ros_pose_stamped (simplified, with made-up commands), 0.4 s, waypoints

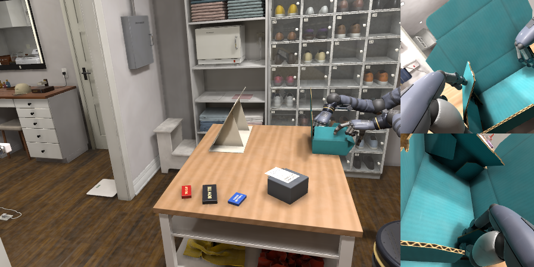R 599 -105 858, 16 8 -98, 39 91 13, 0, tips 13 40 123, 20 52 126, 5 52 124, -13 53 121, -27 53 109. L 496 91 928, 47 -12 -88, -88 3 -47, 96, tips 15 12 123, 24 -106 124, 6 -106 126, -10 -40 66, -21 -39 60. Base. Camera 725 1599 1523, 31 -88 -36, -95 -31 -7
right_pose: {position: {x: 0.5992, y: -0.1052, z: 0.8576}, orientation: {x: 0.203, y: 0.975, z: 0.054, w: 0.069}}
right_gripper: {position: 0.0000}
right_thumb: {thumb_x: 0.0132, thumb_y: 0.0402, thumb_z: 0.1230}
right_index: {index_x: 0.0205, index_y: 0.0519, index_z: 0.1258}
right_middle: {middle_x: 0.0048, middle_y: 0.0525, middle_z: 0.1236}
right_ring: {ring_x: -0.0125, ring_y: 0.0530, ring_z: 0.1206}
right_little: {little_x: -0.0266, little_y: 0.0535, little_z: 0.1091}
left_pose: {position: {x: 0.4957, y: 0.0907, z: 0.9283}, orientation: {x: -0.663, y: 0.706, z: -0.211, w: 0.132}}
left_gripper: {position: 0.0960}
left_thumb: {thumb_x: 0.0154, thumb_y: 0.0123, thumb_z: 0.1229}
left_index: {index_x: 0.0241, index_y: -0.1058, index_z: 0.1236}
left_middle: {middle_x: 0.0059, middle_y: -0.1063, middle_z: 0.1255}
left_ring: {ring_x: -0.0098, ring_y: -0.0401, ring_z: 0.0657}
left_little: {little_x: -0.0210, little_y: -0.0390, little_z: 0.0595}
base: {forward: 0.0000, left: 0.0000, turn_left: 0.000}

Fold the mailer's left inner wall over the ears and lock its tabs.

right_pose: {position: {x: 0.5995, y: -0.1082, z: 0.8338}, orientation: {x: 0.207, y: 0.976, z: 0.051, w: 0.052}}
right_thumb: {thumb_x: 0.0187, thumb_y: 0.0663, thumb_z: 0.1108}
right_index: {index_x: 0.0197, index_y: 0.0362, index_z: 0.1181}
right_middle: {middle_x: 0.0047, middle_y: 0.0458, middle_z: 0.1214}
right_ring: {ring_x: -0.0118, ring_y: 0.0511, ring_z: 0.1202}
right_little: {little_x: -0.0276, little_y: 0.0507, little_z: 0.1083}
left_pose: {position: {x: 0.4990, y: 0.0889, z: 0.9254}, orientation: {x: -0.659, y: 0.710, z: -0.209, w: 0.130}}
left_thumb: {thumb_x: 0.0150, thumb_y: 0.0130, thumb_z: 0.1229}
left_index: {index_x: 0.0250, index_y: -0.0965, index_z: 0.1264}
left_middle: {middle_x: 0.0059, middle_y: -0.1061, middle_z: 0.1256}
left_ring: {ring_x: -0.0098, ring_y: -0.0399, ring_z: 0.0653}
left_little: {little_x: -0.0208, little_y: -0.0389, little_z: 0.0596}
